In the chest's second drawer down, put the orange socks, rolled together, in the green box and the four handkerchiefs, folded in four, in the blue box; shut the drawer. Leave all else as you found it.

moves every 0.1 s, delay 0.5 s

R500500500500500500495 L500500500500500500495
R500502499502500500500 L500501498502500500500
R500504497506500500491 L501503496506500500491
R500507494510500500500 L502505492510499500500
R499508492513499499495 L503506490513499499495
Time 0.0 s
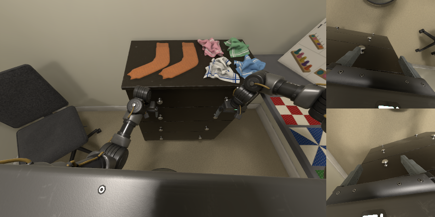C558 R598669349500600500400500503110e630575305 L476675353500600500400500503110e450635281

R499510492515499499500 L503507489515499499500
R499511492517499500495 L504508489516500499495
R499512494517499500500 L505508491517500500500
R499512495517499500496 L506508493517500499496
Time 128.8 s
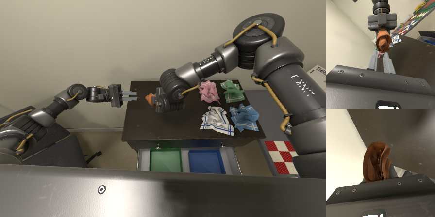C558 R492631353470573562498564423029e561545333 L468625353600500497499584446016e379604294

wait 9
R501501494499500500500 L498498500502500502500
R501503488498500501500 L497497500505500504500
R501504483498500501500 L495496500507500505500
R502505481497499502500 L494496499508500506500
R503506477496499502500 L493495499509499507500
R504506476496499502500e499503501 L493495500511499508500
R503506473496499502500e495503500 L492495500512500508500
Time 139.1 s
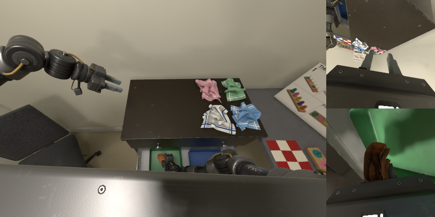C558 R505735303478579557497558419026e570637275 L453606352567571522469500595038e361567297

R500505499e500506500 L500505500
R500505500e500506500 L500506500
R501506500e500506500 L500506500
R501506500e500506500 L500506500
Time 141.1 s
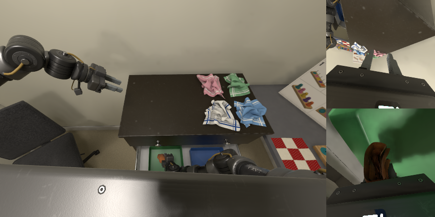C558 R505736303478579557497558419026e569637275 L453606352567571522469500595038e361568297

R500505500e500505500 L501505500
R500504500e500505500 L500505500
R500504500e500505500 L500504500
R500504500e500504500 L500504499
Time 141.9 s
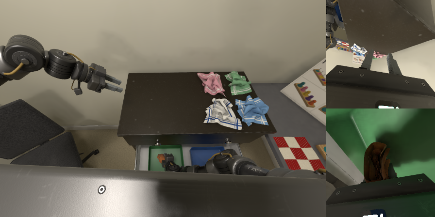C558 R505735303478579557497558419026e569637275 L453606352567571522469500595038e361568297

R500503500e499503500 L500503500
R500503499e499503500 L500503500
R500502500e500503500
R500500500e500499499 L500499500
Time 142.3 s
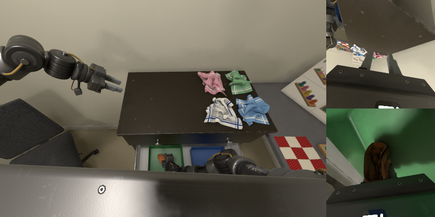C558 R505735303478579557497558419026e570637275 L453606352567571522469500595038e361568297

R500500500500500500497
R500500500500500500509
hold
hold
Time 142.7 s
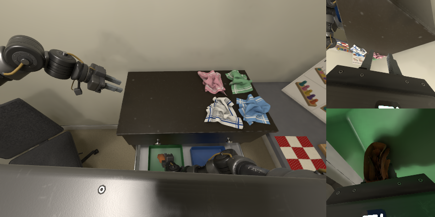C558 R505735303478579558497558419026e570637275 L453606352567571522469500595038e361568297

hold
hold
R500499501500500500510
R501498503500500500518
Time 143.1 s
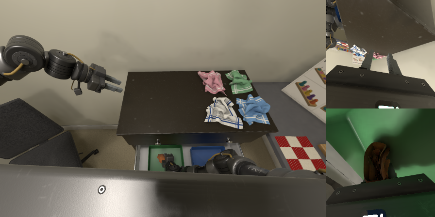C558 R505736303478579557497558419026e569637275 L453606352567571522469500595038e361567297

R502500504
R502501506500500500510
R502499508
R502500506500500500510
R502498507
R501499504500500499504
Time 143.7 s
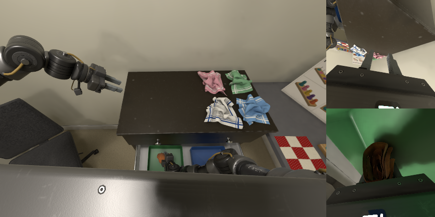C558 R505734304478579557497558419044e570637276 L453606352567571522469500595038e361568297

R501497504
R501495501
R501494499
R501493496
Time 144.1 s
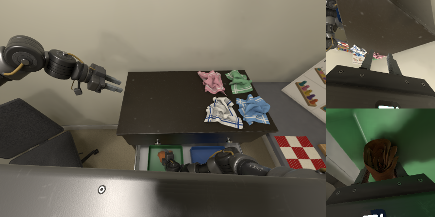C558 R505733306477579557496558419062e572636278 L453606352567571522469500595038e361568297

R502493494
R503492493
R502491493
R502491492
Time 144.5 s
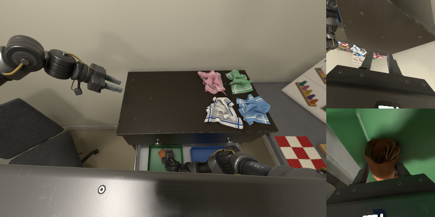C558 R505732307478579557497558419066e573635278 L453606352567571522469500595038e361567297

R503490492
R504490491
R504489491e509501496
R504488490e509501494
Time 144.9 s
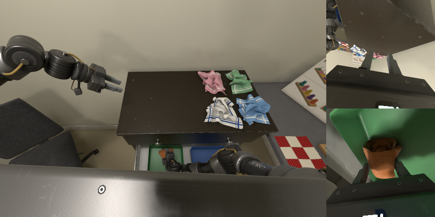C558 R506729305478579557497558419066e575635279 L453606352567571522469500595038e361567297

R504487490e511501494
R505484491e512500495
R506481489498499501500
R508476488495499502500
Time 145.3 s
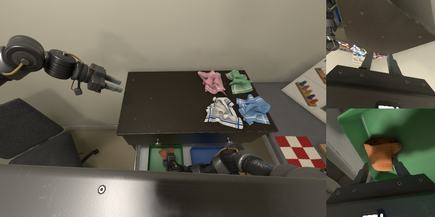C558 R508724301478579557497558419066e578634279 L453606352567571522469500595038e361567297

R510472488492499503500
R510470487491499503500
R510470486490498503500
R510471487490498503500
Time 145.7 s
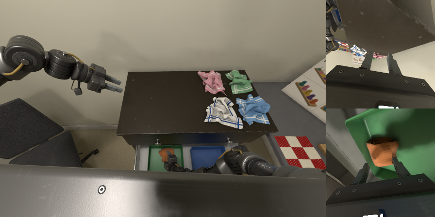C558 R509719298478579557497558418066e583634278 L453606352567571522469500595038e361567297

R509474489491498503500
R507480491493499502500
R504489495
hold
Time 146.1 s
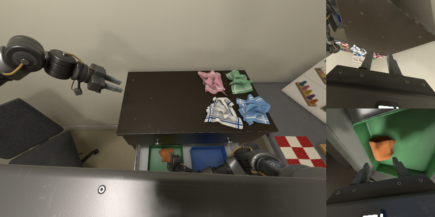C558 R513706292473585546497547412066e595630280 L453606352567571522469500595038e361568297

R500499500
hold
hold
R500498499e500497503 L501497500
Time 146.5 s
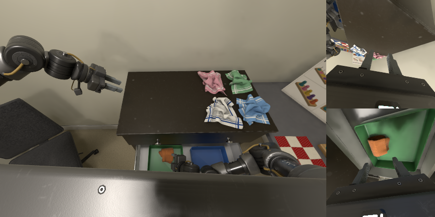C558 R516698288471588537497538407066e605626279 L453606352567571522469500595038e361568297

R500493499e500491503 L500492500e500492500
R500484500e501483502 L500484500e500484500
R500477500e502478500 L500476500e500478500
R500471500e502475501 L500470499e500474501
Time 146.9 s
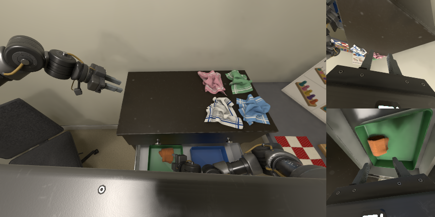C558 R517698288471588537497538407066e605626279 L453606352567571522469500595038e361568297

R500472499e502475501 L500472499e500474501
R500475500e501476500 L500475500e500476500
R500477500e501476500 L500478500e500477500
R500477500e501476500 L500477500e500477500
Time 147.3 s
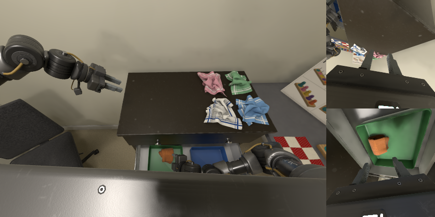C558 R517697288470588537497538407066e605626280 L453606352567571522469500595038e361567297

R500479500e501476500 L500479500e500477500
R500485500e500479499 L500485500e500481499
hold
L500499500
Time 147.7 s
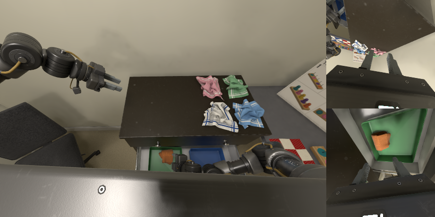C558 R517696288471588537497538407066e605626280 L453604352567571522469500595038e361567297

L500500500
hold
hold
R500497499499500501500 L501500499
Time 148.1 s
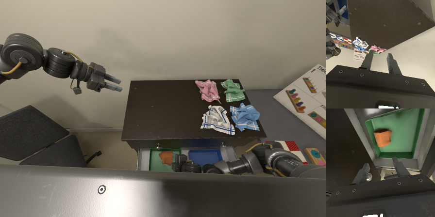C558 R517698288471588537497538407066e605626280 L453606352567571522469500595038e361567297

R501488499497499503500 L506504499
R502477499494499505500 L511509498
R504466500492498507500e525482506 L516513498
R505459500490498509500e523474519 L519516497
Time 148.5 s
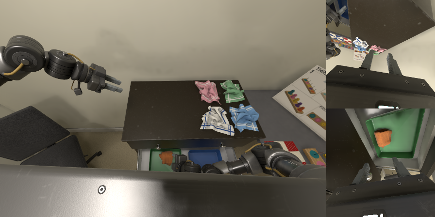C558 R517698288471588537497538407066e605626280 L453606352567571522469500595038e361567296

R506453500489498510500e519467532 L523518496
R507452500488498510500e516462537 L524520496
R509453500488497510500e516458536 L527520495
R511458500489497508497 L528519495
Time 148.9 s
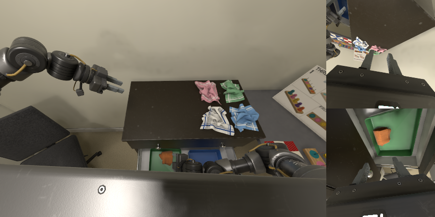C558 R517692288466589532496533406066e612623280 L456609351567571522469500595038e363570298

R513465501491499505500 L531518493
R516472504494501502491 L532515494
R520476509496502500500 L536514492500502501500
R526479513497502498495 L539513491500503502500
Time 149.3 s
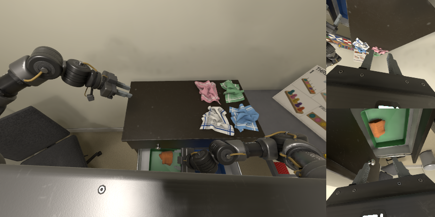C558 R519674288454587518496518402066e619609292 L465616350567571521469501595038e368576302

R532480518497502497500 L543513490500504502500
R537481521497502498495 L546512489500505503497
R541483523498502498500 L549512488499506503500
R543485524498503498494 L551511487500507503500
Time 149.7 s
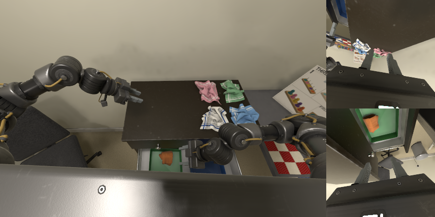C558 R525660289448585509495508400057e625595299 L477623348567571521469500595038e377583308

R545486525498502498500 L553512486500508504500
R546487525498502498495e528468474 L552512487500508504500e554502521
R546491525498502498500e524471475 L551512488499507504500
R546494523498503498500 L550512488499507504500
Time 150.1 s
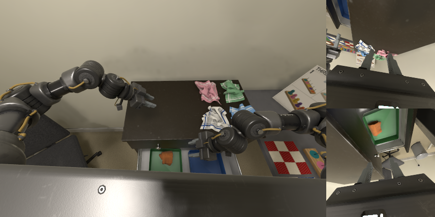C558 R538652296451587507493504400047e636581296 L495628344566573517475500597035e393588317

R546497521498503497500 L550513488500506504500
R548499519498503496500 L551513488500504505500
R552501518499503494500 L552514488500503507500
R555502518499504494497 L555514488500502508500
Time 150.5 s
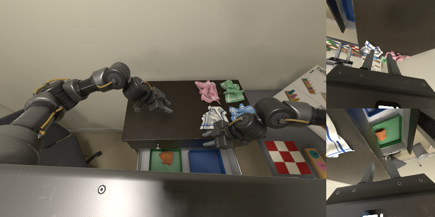C558 R556647306454588506490502401036e647568287 L515633339564577509486500599035e414589326

R552502516499504494500 L551515489500502507500
R546503513499504495500 L545515491500501506500
R530505508500502496500 L531516495500501504500
R515507504500501497500 L518518497500500502500
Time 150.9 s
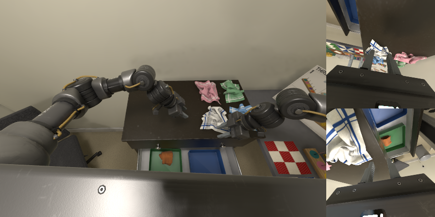C558 R575646315458590505486499401036e653563278 L536638334559581504493500600035e438590329

R503514501 L507522499500500501500
R499521501 L503525500
R499527500 L503526500
R500529500e496510506 L503527500
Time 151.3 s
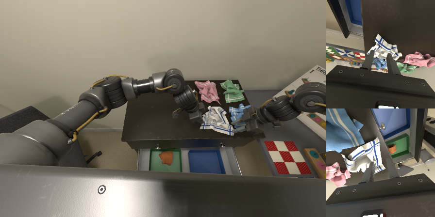C558 R595647321465593507480500402033e655560272 L556646330551586502496500600035e459588327

R500527499 L503524500
R500522500 L502519500
R499513500 L500511500
R499505500
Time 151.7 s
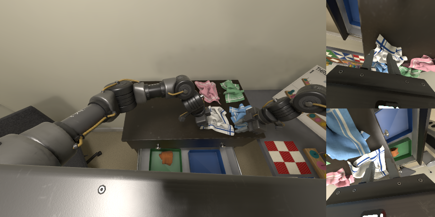C558 R597653322466594507480500402033e655563274 L559654330550587502496500600035e464592324

hold
hold
hold
R500501499 L500501500
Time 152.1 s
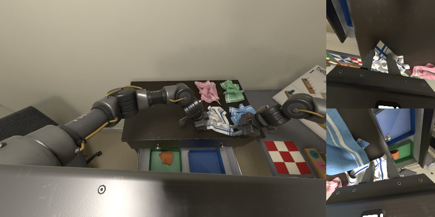C558 R596664322466594506480500402033e653567276 L560663330550587502496500600035e464596321

R500502500 L500503500
R499504500 L500505499
R499504500 L501505499
R499504499 L500504500500500500497
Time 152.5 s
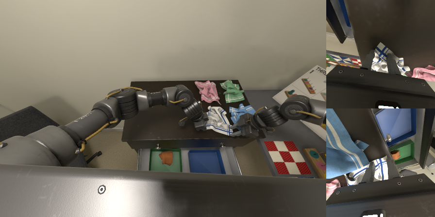C558 R596664322466594507480500402033e653567276 L560663330550587502496500600035e464596321

L500503500500500500509
L500502500
R500502500 L500502500500500500490
R500501500499500500490
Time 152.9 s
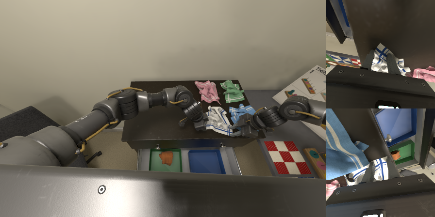C558 R596665322466594507480500402033e653568276 L560665330550587502496500600035e465597321

R500501500499500500490
R500501500500500500490 L499501500499500500490
L499502500499500500490
L499502500499500501491
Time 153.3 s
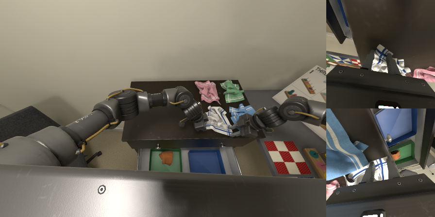C558 R596665322466594507480500402033e653568276 L560665331550586503496499600034e465597321

L500502499500500501492
L500501499500500500494
R500502500500500500490 L500501499500500500495
R500501500500500500490
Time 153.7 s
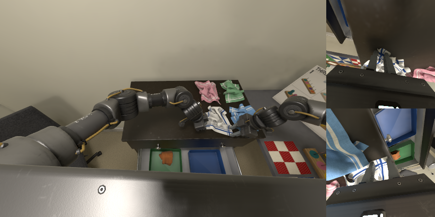C558 R596665322466594507480500402033e653568276 L560665331550586502496500600015e464597321

R501501499499500500490
R501501499499500500493
R500502500500500500493
R500501500
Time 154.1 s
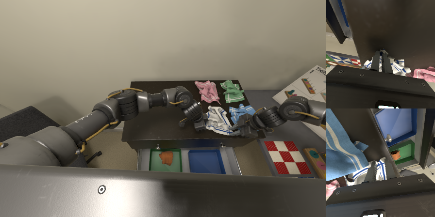C558 R596665322466594507480500402017e653568276 L560665330550586502496499600008e464597321

R500501499500500500495
hold
hold
hold
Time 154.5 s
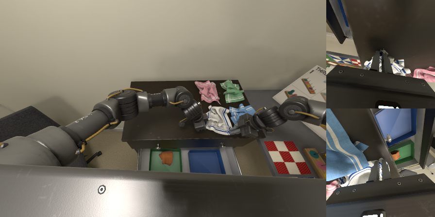C558 R596665322466594507480500402003e653568276 L560665330550587502496499600008e465597321

hold
hold
hold
R498493500 L497493500
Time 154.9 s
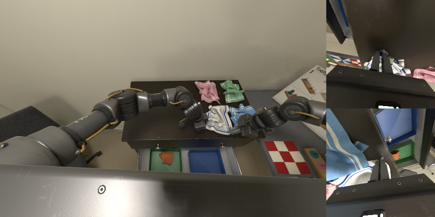C558 R596665322466594507480500402002e653568276 L560665330550587502496499600008e465597321

R496483501 L494484501
R493473503 L491473501
R491468503 L489468501499500500500
R489465503 L487465500
R488466503 L486466501
R487468504500500501500 L484468501500500499500
R485469505500499503500 L481469502500500498500
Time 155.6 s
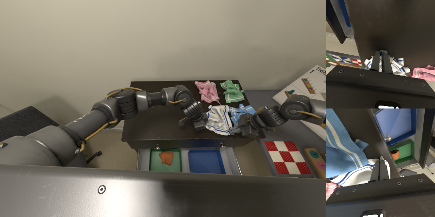C558 R595661322466594507480500402002e653566275 L559661330550587502496500600008e462595322

R482469506500497505500 L476470503500500497500
R479469507501496507500 L473469503500500495500
R476468507501496509500 L469469503500500494500
R475468508501495511500 L467469504500500493500
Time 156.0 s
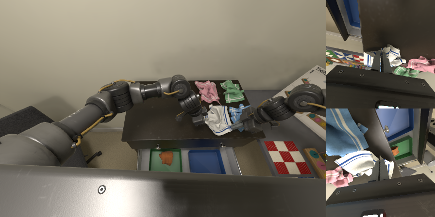C558 R591648323466594507480500402002e654561276 L554648331550587502496500600003e457589327

R474469508501495512500e499491505 L466470504500500493500e455493504
R474470509502495512500 L465470504500501492500e453493502
R473470508502495512500 L464471504499501492500
R472471508501495512500 L463472505500500492500
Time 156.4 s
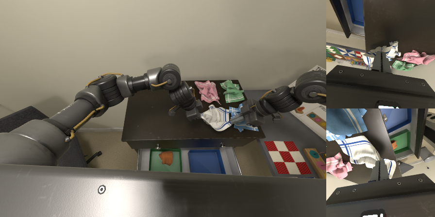C558 R583634326457590506484499401002e653558278 L542633332556583503496500600003e444587330

R472473508501495511500 L464474504500500492500
R472476507501496510500 L465476504500500493500
R472478507501497509500 L465478503500500493500
R471479506500498508500 L465479503500500494500
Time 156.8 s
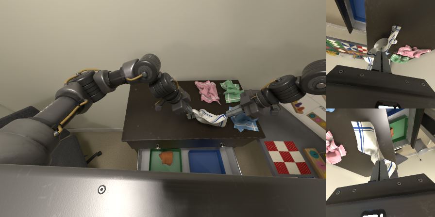C558 R572622329443582504491499400002e652555280 L528621333564577502496500600003e426584331

R469479507500498508500 L463480503500501494500
R466479507500498508500 L461479504500501494500
R464480507501498508500 L459481504500501493500
R463481507500499508500e488500517 L459481503500500493500
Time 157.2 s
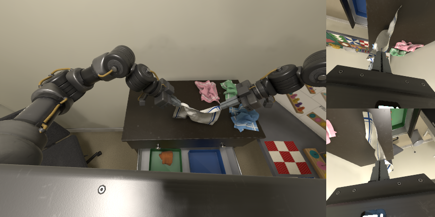C558 R561611332432574502497499400002e651555284 L514611335571570503496500600003e408583327

R463481507500499508500 L459481503500500493500
R465482506500499508500 L460482503500500494500
R466483506501499507500 L463483503500501494500e465489472
R468485506500499507500 L465485503500501495500
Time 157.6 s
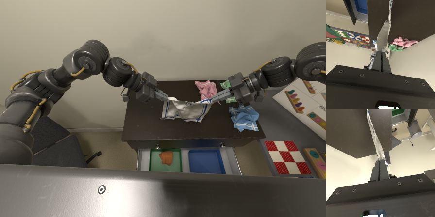C558 R550604334426567500499499400002e646556291 L501604336576565503496500600003e391581320

R470486505500499506500 L468486503500500495500
R473488504500499505500 L470488502500500496500
R477488504501499504500 L475489502500500496500
R482491504500499504500 L480491502500501497500
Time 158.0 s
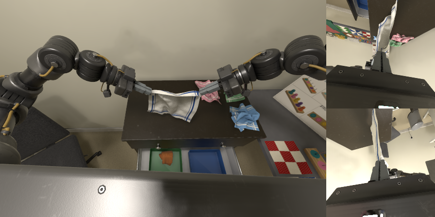C558 R534596337418558499501499400002e641555299 L483595337582557503496500600003e375578309

R490495502 L489495501
L496498500500500499500
hold
hold
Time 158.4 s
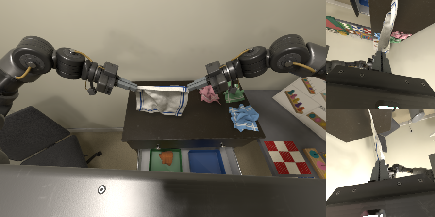C558 R523591339415552498503500400002e635557305 L471591338585552503497500600003e365575299

hold
hold
hold
hold
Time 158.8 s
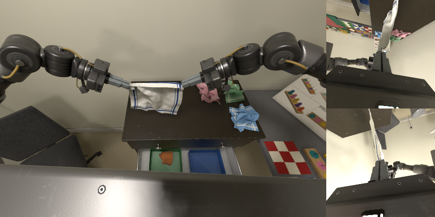C558 R520590340414550497503499400002e633558306 L468590338587550503497500600003e363574297

hold
hold
hold
hold
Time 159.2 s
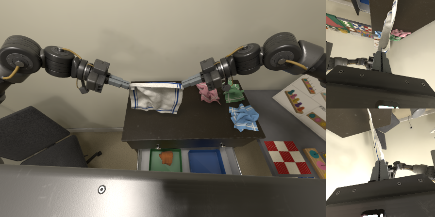C558 R520590340414550497503499400002e633558307 L468590338587550503497500600003e363574297

hold
hold
hold
hold
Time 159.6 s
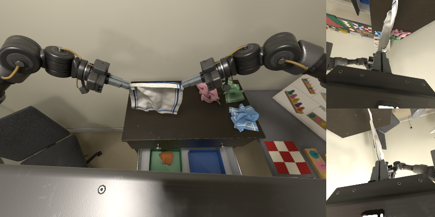C558 R520590340414550497503499400002e633558307 L468590338587550503497500600003e363574297

hold
R499505495501500499500 L500505495500500501500
R499511490501500498500 L500511490500500503500
R499517485500500497500 L500516484500500504500
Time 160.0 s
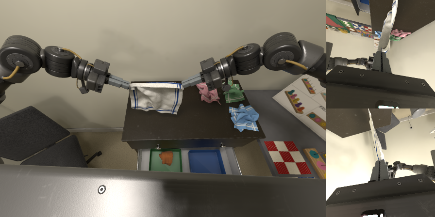C558 R520590340414550497503499400002e633558307 L468590338587550503497500600003e363574297

R499519483500500496500 L500519483500500504500
R498521484500500495500 L500522484500500504500
R498522489501500495500 L500523489500501505500
R498524498500500495500 L500524498500501505500
R499525507500500495500 L500525507499500505500
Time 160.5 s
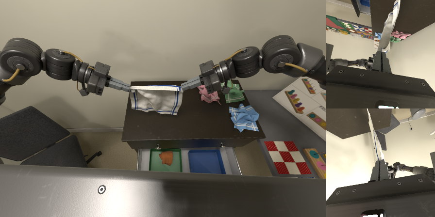C558 R520595335415553497503500400002e634559306 L468595334585553503497500600003e363575295

R500526516500500495500 L500526516499500505500
R500527521500500495500 L500526521500500505500
R499527523500500495500 L500526523500500505500
R499525523501500495500 L500525522500500505500
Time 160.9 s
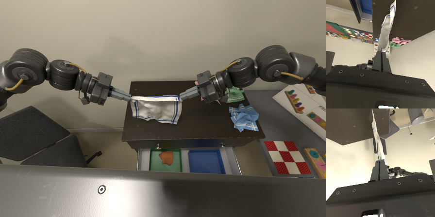C558 R519603332418558498503500400002e633562307 L468603331581558502498500600003e363577295

R500524523501500495500 L499524522500500505500
R500523522500500495500 L500523522501500505500
R500522523500501496500 L500522523500499504500
R499521524500501496500e484501511 L500522524500499504500
